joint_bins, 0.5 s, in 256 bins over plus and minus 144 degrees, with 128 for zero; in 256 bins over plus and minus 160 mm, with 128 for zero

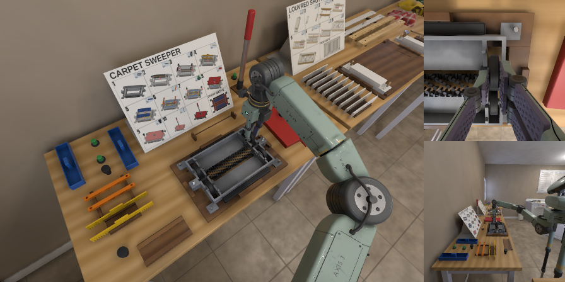R joints 57 106 -81 73 -77 103 -1, 785 -183 85, 0 0 -100, 34 -94 0, 13. Torso joints 579. Base. Camera 371 85 694, 55 -17 -82, -26 -96 2

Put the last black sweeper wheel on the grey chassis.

128 127 127 129 127 127 128 18 128 128 128 128
